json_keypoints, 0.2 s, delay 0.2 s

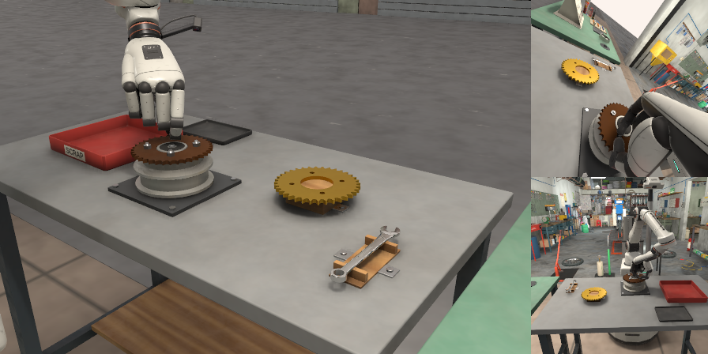R 587 45 83, -2 -4 -100, -47 -88 5, 0, tips 24 51 154, 26 79 156, 9 63 91, -14 58 82, -31 58 74. Base. Camera 18 -751 409, 66 64 -39, 69 -73 -1
{"arm": {"points": [589.3, 49.7, 202.9, 591.4, 53.7, 82.6, 582.1, 36.0, 83.5], "thumb": [23.8, 50.8, 153.7], "index": [26.1, 79.4, 156.2], "middle": [9.4, 62.5, 90.8], "ring": [-13.9, 58.1, 81.5], "little": [-30.6, 58.1, 74.0]}, "base": [0.0, 0.0, 0.000]}

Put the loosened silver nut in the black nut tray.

{"arm": {"points": [585.2, 48.2, 202.1, 584.6, 51.8, 81.8, 591.6, 32.8, 82.9], "thumb": [25.2, 53.7, 152.7], "index": [26.9, 75.2, 154.4], "middle": [9.4, 64.5, 88.8], "ring": [-14.9, 60.1, 79.5], "little": [-30.6, 59.1, 72.0]}, "base": [0.0, -0.1, 0.000]}
